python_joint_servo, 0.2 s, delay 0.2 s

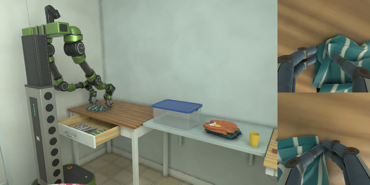R joints -19 36 39 40 -66 76, 652 29 802, 21 0 -98, 25 -97 6, 0, tips 0 -9 146, 12 6 147, -12 5 147. L joints 7 15 76 38 -82 95, 587 222 825, 6 3 -100, 29 -96 -1, 30, tips 0 24 146, 12 -23 146, -12 -23 147. Torso joints 694. Base. Camera -866 -1597 1400, 77 61 -20, 62 -79 -2
right.servo_j([-0.324, 0.624, 0.677, 0.695, -1.157, 1.319])
right.gripper.move(0.000)
right.move_thumb(0.000, -0.009, 0.146)
right.move_index(0.012, 0.006, 0.147)
right.move_middle(-0.012, 0.005, 0.147)
left.servo_j([0.130, 0.254, 1.332, 0.671, -1.425, 1.659])
left.gripper.move(0.030)
left.move_thumb(0.000, 0.024, 0.146)
left.move_index(0.012, -0.023, 0.146)
left.move_middle(-0.012, -0.023, 0.147)
torso.move(0.694)
base.move(0.000, 0.000, 0.000)

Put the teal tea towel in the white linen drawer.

right.servo_j([-0.324, 0.624, 0.673, 0.696, -1.155, 1.317])
right.move_thumb(0.000, 0.020, 0.128)
right.move_index(0.012, -0.016, 0.135)
right.move_middle(-0.012, -0.017, 0.135)
left.servo_j([0.056, 0.200, 1.443, 0.684, -1.499, 1.658])
left.gripper.move(0.029)
left.move_thumb(0.000, 0.023, 0.146)
left.move_middle(-0.012, -0.022, 0.147)
